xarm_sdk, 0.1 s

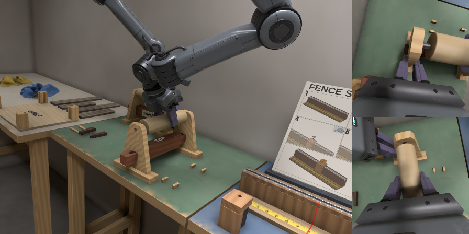R 298 -90 148, 52 -14 -84, -26 -96 0, 49. L 413 -81 107, -12 -46 -88, -97 26 0, 18. Base. Camera -481 -428 418, 89 35 -29, 39 -91 10
right.set_servo_cartesian([297.7, -90.0, 148.4, -180.0, -32.6, -15.3])
right.set_gripper_position(446)
left.set_servo_cartesian([412.8, -80.5, 107.3, -179.8, -28.2, -105.0])
left.set_gripper_position(159)
base.move(0.0, 0.0, 0.0)

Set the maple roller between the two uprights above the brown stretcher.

right.set_servo_cartesian([291.8, -87.8, 149.5, -180.0, -32.5, -15.3])
right.set_gripper_position(358)
left.set_servo_cartesian([400.9, -76.7, 107.8, -180.0, -28.3, -105.0])
left.set_gripper_position(4)
